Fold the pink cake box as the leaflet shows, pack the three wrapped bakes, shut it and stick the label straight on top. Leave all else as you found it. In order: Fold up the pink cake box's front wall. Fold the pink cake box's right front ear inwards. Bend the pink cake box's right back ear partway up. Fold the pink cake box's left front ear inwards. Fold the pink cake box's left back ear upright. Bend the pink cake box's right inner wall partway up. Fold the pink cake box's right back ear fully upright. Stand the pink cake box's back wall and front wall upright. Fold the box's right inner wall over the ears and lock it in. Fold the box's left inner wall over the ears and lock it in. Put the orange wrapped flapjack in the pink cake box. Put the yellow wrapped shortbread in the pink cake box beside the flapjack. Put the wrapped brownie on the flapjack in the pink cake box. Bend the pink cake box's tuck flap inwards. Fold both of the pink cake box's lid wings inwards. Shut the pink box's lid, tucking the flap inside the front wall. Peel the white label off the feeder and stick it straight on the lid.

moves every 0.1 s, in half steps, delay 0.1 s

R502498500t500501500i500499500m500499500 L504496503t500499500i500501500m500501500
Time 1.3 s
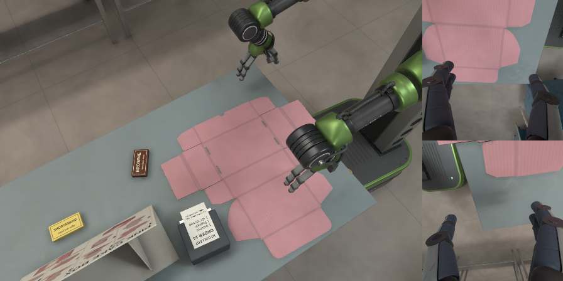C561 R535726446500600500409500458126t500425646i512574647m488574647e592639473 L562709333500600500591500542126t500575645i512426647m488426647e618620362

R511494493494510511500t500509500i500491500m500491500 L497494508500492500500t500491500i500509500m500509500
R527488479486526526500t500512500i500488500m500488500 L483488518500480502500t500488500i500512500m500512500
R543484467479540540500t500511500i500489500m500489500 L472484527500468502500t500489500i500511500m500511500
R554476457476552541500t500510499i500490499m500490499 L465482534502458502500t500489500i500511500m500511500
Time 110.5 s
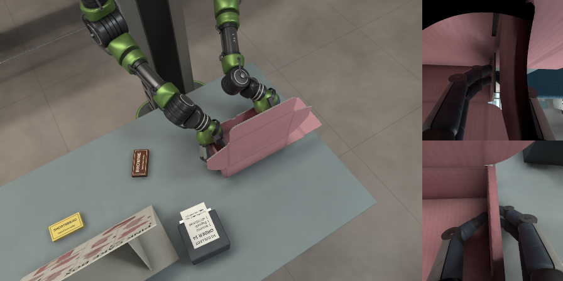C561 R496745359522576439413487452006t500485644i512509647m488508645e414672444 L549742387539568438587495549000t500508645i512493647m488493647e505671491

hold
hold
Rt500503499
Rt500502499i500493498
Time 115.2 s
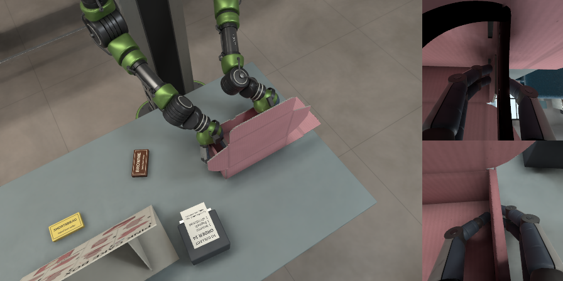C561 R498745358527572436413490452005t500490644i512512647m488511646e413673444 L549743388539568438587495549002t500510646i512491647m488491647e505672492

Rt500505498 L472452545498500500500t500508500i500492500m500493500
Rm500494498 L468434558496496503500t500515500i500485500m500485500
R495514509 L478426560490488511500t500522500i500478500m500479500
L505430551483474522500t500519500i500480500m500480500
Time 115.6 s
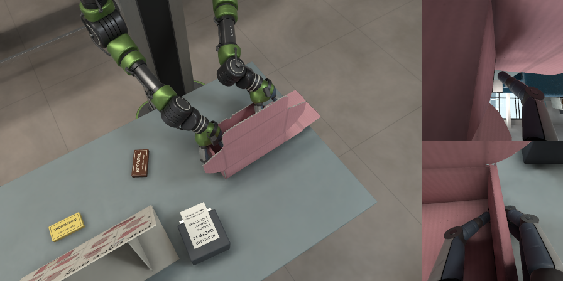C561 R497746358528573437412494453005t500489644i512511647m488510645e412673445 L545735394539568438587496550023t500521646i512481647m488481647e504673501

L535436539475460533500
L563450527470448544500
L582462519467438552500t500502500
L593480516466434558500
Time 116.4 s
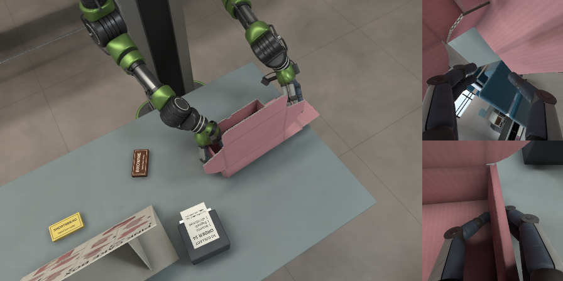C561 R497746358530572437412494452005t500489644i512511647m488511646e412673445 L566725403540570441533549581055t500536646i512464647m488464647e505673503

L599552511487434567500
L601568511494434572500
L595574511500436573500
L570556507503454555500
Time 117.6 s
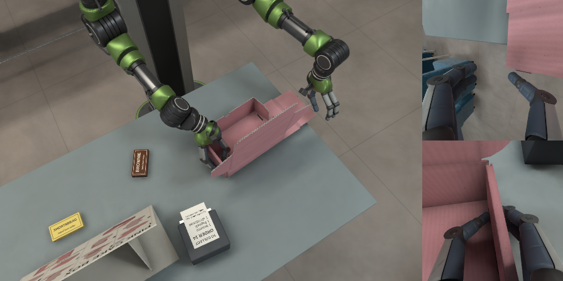C561 R497746359530572437412495452005t500489644i512510647m488511646e412673446 L589740405524586456459550576055t500536646i512464647m488464647e527666480

R496492503512500487500
R498498502
R498508502i500493497m500492497
R500514500
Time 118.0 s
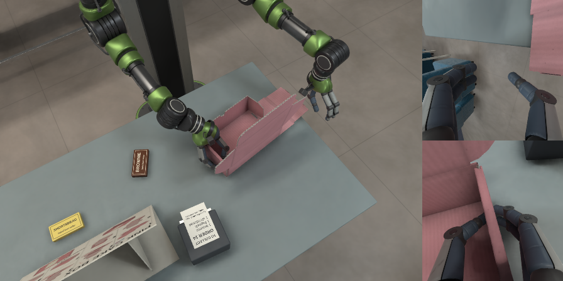C561 R496745359534574441412502452005t500488644i512509647m488512646e411673446 L589740405524586456459550576055t500536646i512464647m488464647e527666480

R500518500
hold
hold
hold
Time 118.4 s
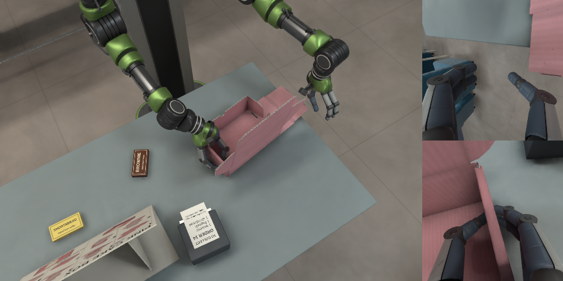C561 R496746359534573441412502452005t500488644i512509647m488512645e412673445 L589740406524586456459550576055t500536646i512464647m488464647e527666480

hold
Ri500492496m500493498 L469490506503494504500
L438478512507488509500
L413468517511482511500
L405464516513480512500
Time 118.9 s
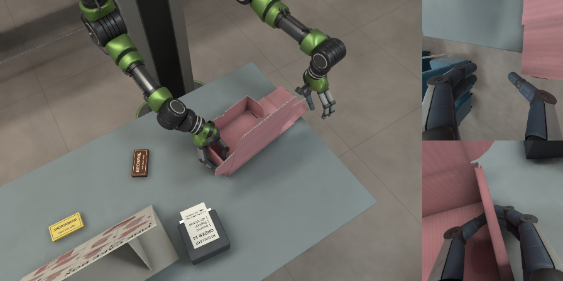C561 R497746359534574441412502452005t500488644i512508647m488512645e412673445 L584738407524588459455548575055t500536646i512464647m488464647e525667481

L404468511513482512500
L406478506514484514500
L413494490514488514500
L418512477516492516500
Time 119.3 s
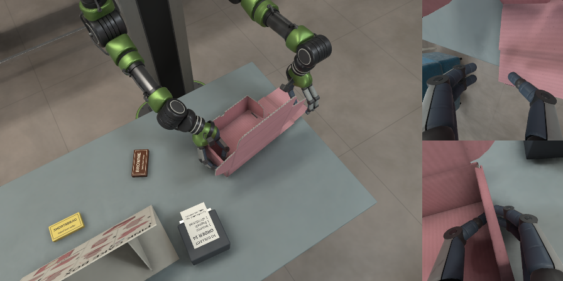C561 R497746359534573441412502452005t500488644i512508647m488512645e412673445 L568733409522592467444539573055t500536646i512464647m488464647e519669485

L428530466516496514500
L439542462516498514500
L454548468513500510500
L467550473509500507500
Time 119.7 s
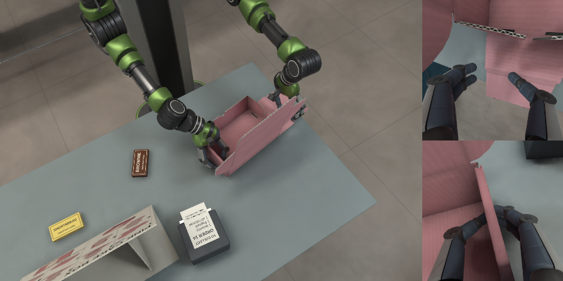C561 R497746359534573441412502452005t500488644i512508646m488512645e412673445 L557738404515596477439528575055t500536646i512464647m488464647e519668480

L480544485
L491534493
R500510502509500505500 L496526497500500502500
R500504502515500512500 L498526500t500501500
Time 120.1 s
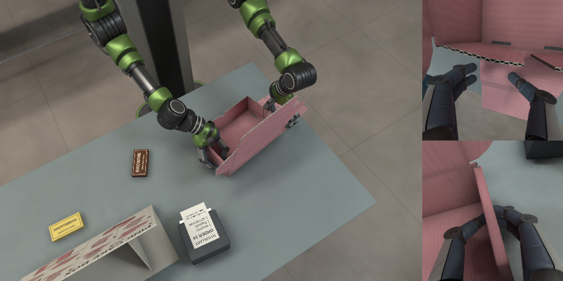C561 R497746359533574441412502452005t500488644i512508646m488512645e412673445 L554744402513597480439524576055t500536645i512464647m488464647e520666474

R500504502514494514500
R500504502511488511500 Lt500503501
R500504502505482509500 Lt500504502
R499504504501478506500 Lt500505502
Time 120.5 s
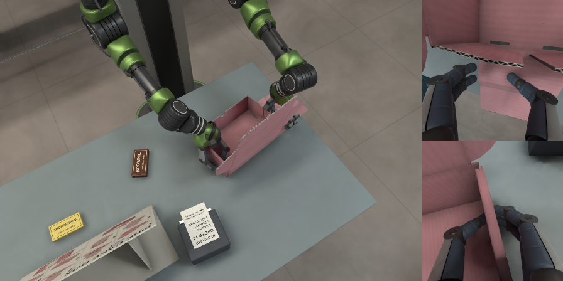C561 R497746359531579447414499449005t500488644i512509646m488512646e414673443 L553745402512598481439522576053t500534644i512464647m488464647e521665473

R501504504499478506500
R501502504499478504500 Lt500506503
R502502502501484504500 Lt500506503
Lt500507503
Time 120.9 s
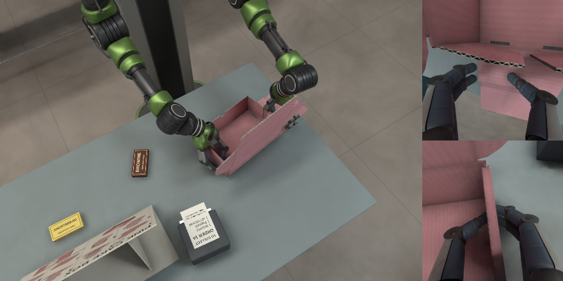C561 R497746359534580450420497440005t500489644i512510647m488511646e415672442 L554745402511598482439521576054t500535644i512464647m488464647e521665473

Lt500507503
R501504504
Lt500507503
hold
R501502504497498496500t500504498i500491497m500495498 Lt500508502
R500500502488494486500t500503499i500492498
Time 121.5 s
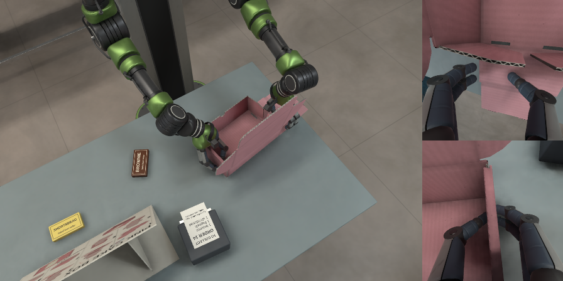C561 R497746359535580451422496438005t500489644i512510647m488511646e415672441 L554744402511598482439521576054t500535646i512464647m488464647e521665472

R500504502482494482500t500502499m500496499
R500514502i500492497 Lt500508502
R497526504 Lt500508502
R497536504i500492497m500496499
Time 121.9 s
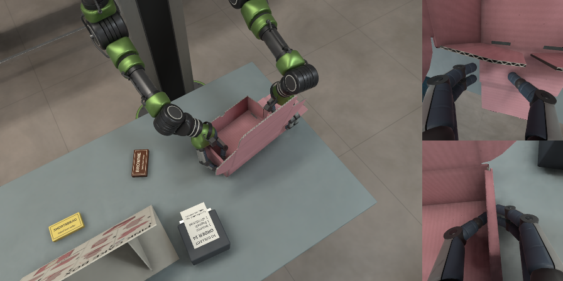C561 R497745359540575448422498437006t500489644i512511648m488512646e414672442 L554744401511598482439521576055t500536646i512464647m488464647e521664472

R497544506 Lt500509502
R497552506 Lt500510501
R497554506m500497499
R497554506 Lt500511501
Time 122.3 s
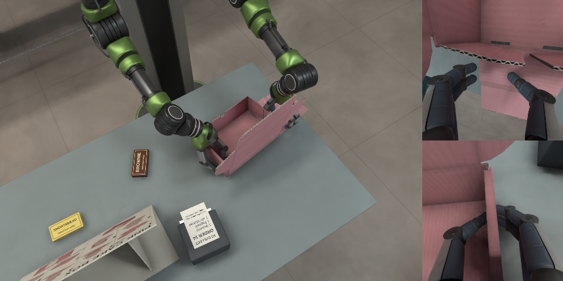C561 R497745358539575447422496437006t500488644i512511647m488511646e415672441 L554744402512598481439522576054t500535646i512464647m488464647e521664472

hold
Rt500502500 Lt500512501
Ri500492497 Lt500513501
hold
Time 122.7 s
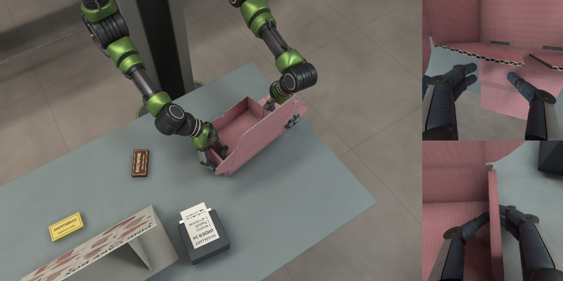C561 R497745358540574446425493435006t500488644i512512648m488511646e415672441 L554744402512597481439523576053t500535645i512464647m488464647e521664472

Lt500514502
hold
Rt500504498i500490496m500495498 L498522500
R493550507504504486500t500512494i500484493m500489495 L498510502496498497500t500514501
R493542507504504484500t500520489i500477489m500482492 L499496508495498495500t500514501
R493536505t500521488i500475488m500481491 L506484517491498495500t500515501
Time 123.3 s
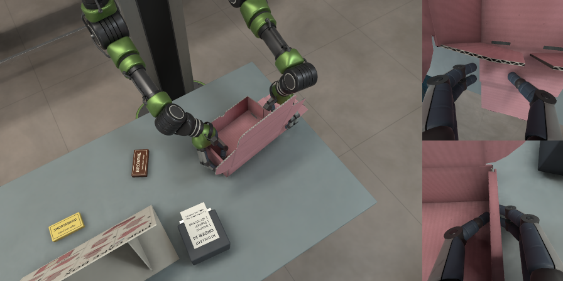C561 R497745358540574446425493435004t500490644i512512647m488511646e415672441 L554744402512597480439523576055t500536646i512464647m488464647e521665473

R493530507504504484500m500481491 L517472526489498492500
R495528507 L539468540485498490500t500506500
R495528507502502484500 L561466555484498486500t500496500
L580474569482498482500t500489499
